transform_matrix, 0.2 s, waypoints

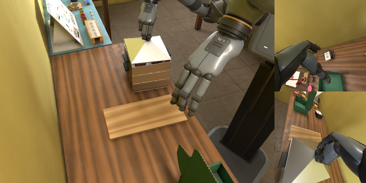R 278 -525 268, 2 -5 -100, 88 47 -1, 25, tips 16 25 124, 25 66 125, 6 66 124, -14 42 56. L 601 -79 471, 0 0 -100, -100 0 0, 96, tips 17 13 122, 29 -106 123, 6 -107 125, -18 -107 121. Base. Camera 948 88 840, -48 -49 -72, -72 70 0
right matrix: -0.473 0.881 0.018 0.278 0.879 0.474 -0.051 -0.525 -0.054 -0.008 -0.999 0.268; gripper: 0.025; thumb: 0.016 0.025 0.124; index: 0.025 0.066 0.125; middle: 0.006 0.066 0.124; ring: -0.014 0.042 0.056
left matrix: 0.000 -1.000 0.000 0.601 -1.000 0.000 0.001 -0.079 -0.001 0.000 -1.000 0.471; gripper: 0.096; thumb: 0.017 0.013 0.122; index: 0.029 -0.106 0.123; middle: 0.006 -0.107 0.125; ring: -0.018 -0.107 0.121
base: 0.000 0.000 0.000

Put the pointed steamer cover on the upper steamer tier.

right matrix: -0.474 0.881 0.017 0.278 0.879 0.474 -0.050 -0.524 -0.052 -0.009 -0.999 0.262; gripper: 0.010; thumb: 0.018 0.043 0.119; index: 0.024 0.056 0.122; middle: 0.006 0.059 0.121; ring: -0.013 0.042 0.057
left matrix: 0.000 -1.000 0.002 0.602 -1.000 0.000 0.001 -0.079 -0.001 -0.002 -1.000 0.471
